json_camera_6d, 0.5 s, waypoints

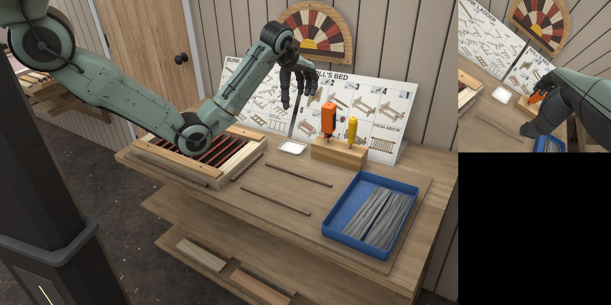R 212 -179 1124, 12 82 56, 61 -50 61, 90, tips 19 2 149, 27 111 150, 5 110 150, -16 111 146. Camera 1642, -12 -82 -56
{"arm": {"position": [0.212, -0.179, 1.124], "rotation": [-0.784, -0.266, 0.561, 0.609, -0.505, 0.612], "gripper": 0.090, "thumb": [0.019, 0.002, 0.149], "index": [0.027, 0.111, 0.150], "middle": [0.005, 0.110, 0.150], "ring": [-0.016, 0.111, 0.146]}}

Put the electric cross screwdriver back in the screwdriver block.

{"done": true}
